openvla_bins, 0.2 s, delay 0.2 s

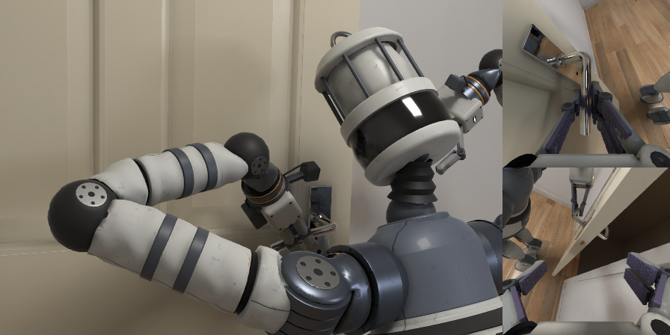R 288 -29 1512, -73 67 -15, -62 -55 56, 120. L 78 120 1367, 38 59 71, 43 57 -70, 15. Camera 1335, 3 -99 -16

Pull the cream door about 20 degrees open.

128 128 128 128 128 128 255 130 126 121 125 129 137 0
